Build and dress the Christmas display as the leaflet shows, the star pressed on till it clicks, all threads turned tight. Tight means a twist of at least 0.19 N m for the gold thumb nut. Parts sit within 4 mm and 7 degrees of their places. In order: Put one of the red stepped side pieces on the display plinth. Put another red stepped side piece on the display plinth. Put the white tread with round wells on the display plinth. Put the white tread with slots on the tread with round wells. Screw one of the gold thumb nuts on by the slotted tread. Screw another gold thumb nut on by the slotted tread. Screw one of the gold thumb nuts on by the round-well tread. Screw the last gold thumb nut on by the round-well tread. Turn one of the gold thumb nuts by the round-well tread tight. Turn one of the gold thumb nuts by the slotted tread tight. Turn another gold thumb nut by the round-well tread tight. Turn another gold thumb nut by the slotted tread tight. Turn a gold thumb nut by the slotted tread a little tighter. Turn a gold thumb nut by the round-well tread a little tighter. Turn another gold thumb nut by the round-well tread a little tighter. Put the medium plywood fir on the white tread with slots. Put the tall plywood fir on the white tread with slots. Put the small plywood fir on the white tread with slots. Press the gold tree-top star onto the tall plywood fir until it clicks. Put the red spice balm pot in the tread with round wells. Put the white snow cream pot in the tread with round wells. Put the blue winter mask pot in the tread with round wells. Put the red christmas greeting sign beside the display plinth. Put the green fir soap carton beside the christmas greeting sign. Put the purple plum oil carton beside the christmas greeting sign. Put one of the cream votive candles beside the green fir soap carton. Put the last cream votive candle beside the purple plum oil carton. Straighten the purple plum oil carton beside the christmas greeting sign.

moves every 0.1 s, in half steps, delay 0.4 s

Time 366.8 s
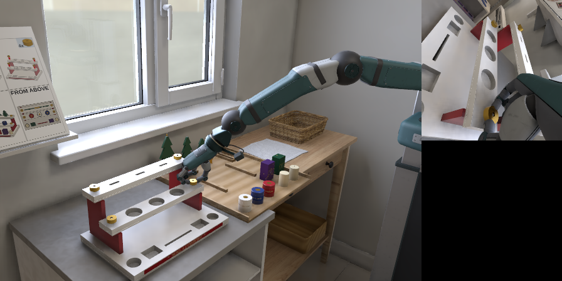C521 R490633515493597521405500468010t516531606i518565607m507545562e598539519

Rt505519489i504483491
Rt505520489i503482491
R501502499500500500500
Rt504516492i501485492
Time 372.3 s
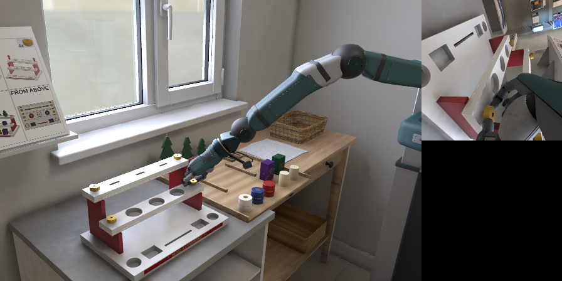C521 R489632515470586540420499440009t517531607i519565608m507545563e598534518

R503502503483520491500
R503502503483522491500
R503502503483522491500
R504502502483522494500
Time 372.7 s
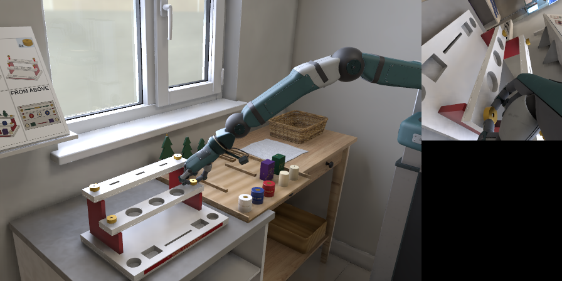C521 R489632515483593531412499453009t516531607i518565608m507545563e598536519

R504502502483522494500
R504502502483522494500
R504502502485520495500
R504502502492512497500t507520488
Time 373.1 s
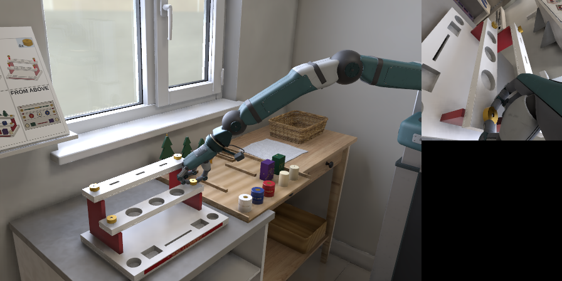C521 R490632515492597521405499468010t515531607i518565608m507545563e598538519

hold
hold
Rt504511495i501489496
Rt499500500i500499500
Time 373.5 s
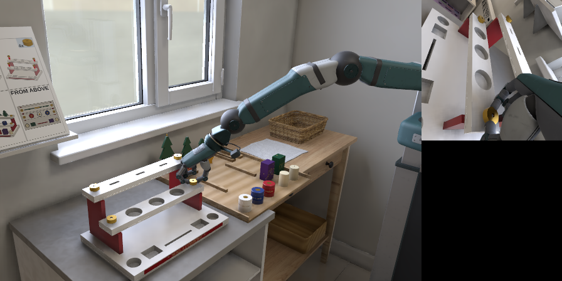C521 R490632514496599512402499480010t513530607i518565608m507545563e598539520

Rt500498500i500502500
Rt499495501i500504500
Rt501493500i500505500m500499503
Rt502494499i499505499m500499507
R500500500t503497499i499503500m500498507
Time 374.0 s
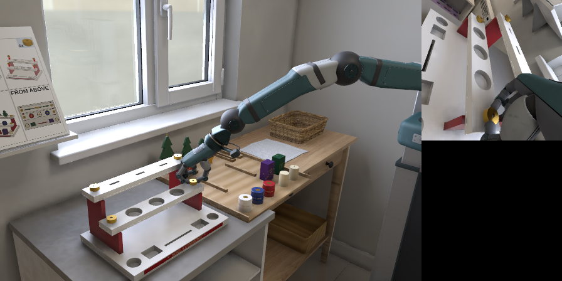C521 R490632514497599512402499481011t513530607i518566608m507545563e598539520

Ri499500500m500499507
Rm500500505
Rt501500500
hold
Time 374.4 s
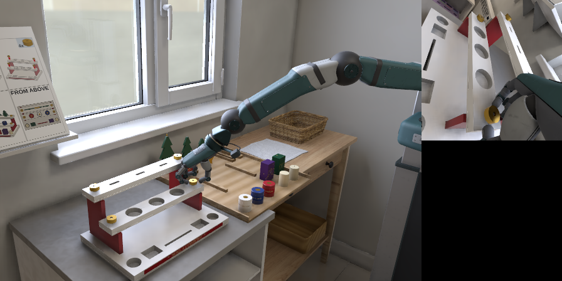C521 R490633514497599512402500481019t514523607i517571607m507544567e598539520

Rm500500501
hold
R500500500507490502500
R499498499521472508500
R497498497531460512500
R499498499535458514500
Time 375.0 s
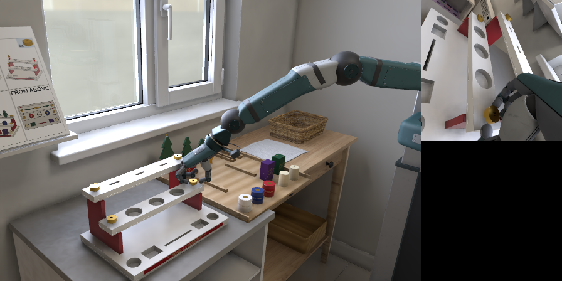C521 R490633514497599512402500481019t516523607i517571608m507543574e597539520

R500498500526468511500
R500500500513484505500
hold
hold
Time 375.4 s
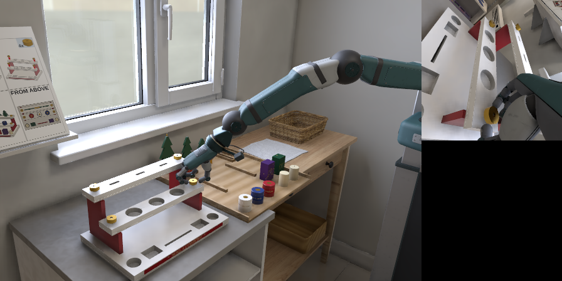C521 R490633515489596524407499463019t516523607i517571608m507543574e598538519

hold
hold
Rt501505500i501495500
R500500500500500500500
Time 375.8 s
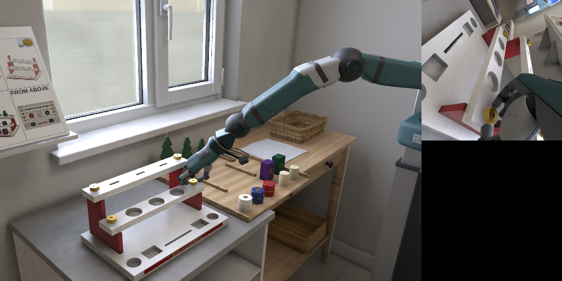C521 R489632515480592534414500450019t516523607i517571608m507543574e598536518

Ri501495500
Ri500495500
hold
Rt500502500i500501500
Rt500499499i500499499
Rt500501498i501496498m500500499
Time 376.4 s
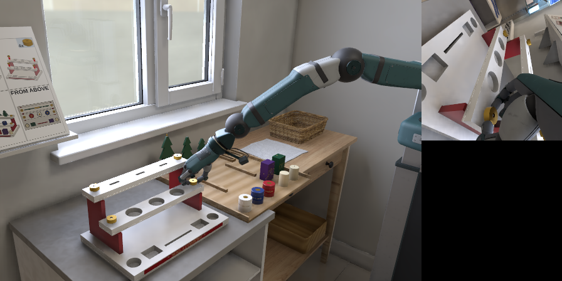C521 R489632515480592534414500450011t517528607i518565608m507543574e598536518

Rt500503498i501493497m500500497
Rt500505498i501492497
R503500500m500500497
Rt500505498m500500497
Rm500500497
Rm500500497
Rm500500497
Rt501506498i502490496m500500497
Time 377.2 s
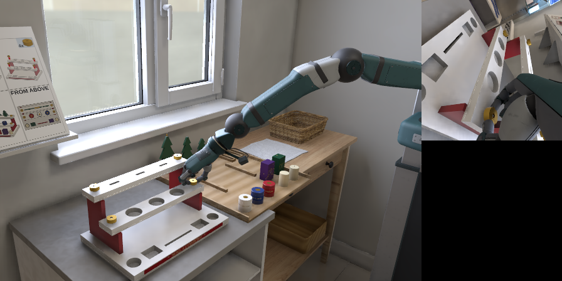C521 R489632515480592534414500450010t517529606i518564608m507543571e598536518

Rt501513494i503484492m500501498
R501500501499502499500t502518491i504480488m500501498
R501500501493508496500m500501498
R501500501488516492500t502519490i504479487
